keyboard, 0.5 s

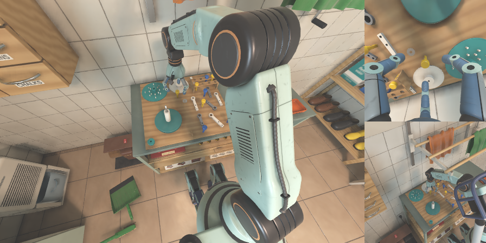R -31 489 498, 1 100 0, -75 1 66, 83, tips 0 -55 147, 41 23 147, -40 23 147. Base. Camera 596, 0 87 50, 100 0 0

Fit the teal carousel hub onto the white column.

> a45 r5 w16 q5 x35 thumb 0 17 0 index -10 -6 0 middle 10 -6 0
